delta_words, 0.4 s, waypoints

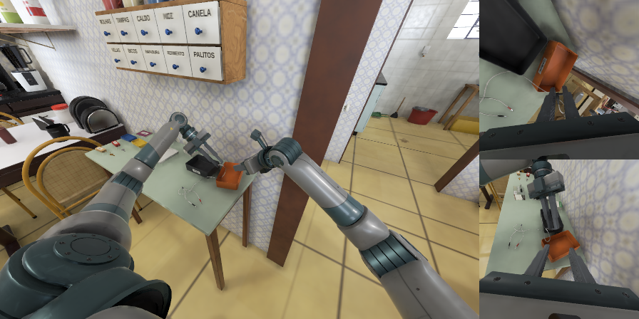R 10 420 536, -45 64 62, 77 -8 63, 50. L -100 482 629, 66 72 -20, 72 -55 41, 18. Camera 1400, 0 59 81, 100 0 0

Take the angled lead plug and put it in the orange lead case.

R left 26 down 6 away 14 tipaway 8 ccw 7 tipright 11 close 3 L right 48 up 7 near 22 tipnear 17 ccw 9 close 18
